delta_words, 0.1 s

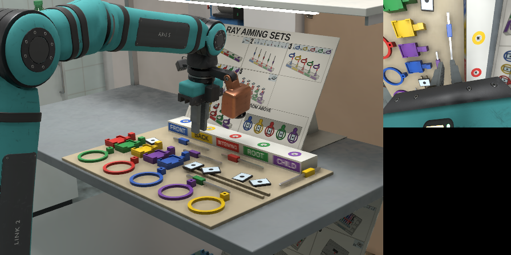R -2 471 1469, -9 99 9, 67 -1 74, 15. Camera 545, -1 31 95, 100 4 0

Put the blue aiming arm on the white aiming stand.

R right 3 down 22 away 17 cw 6 tipleft 1
